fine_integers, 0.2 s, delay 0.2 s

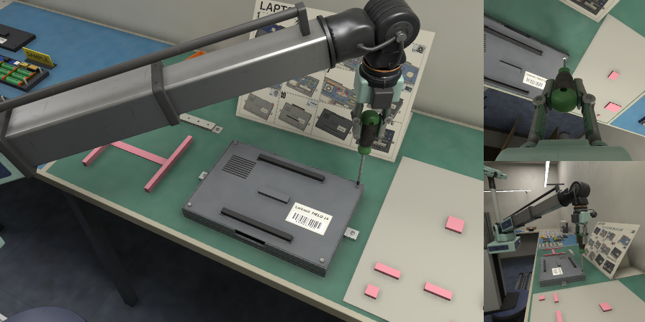R 595 -737 203, 0 0 -100, 45 -89 0, 31. Base. Camera -59 -847 820, 58 35 -74, 46 -88 -6
59531,-73745,20326,30546,7231,1,3088,0,0,0

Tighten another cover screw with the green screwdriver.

59299,-73692,20352,21425,22945,8,2159,3,-20,-1
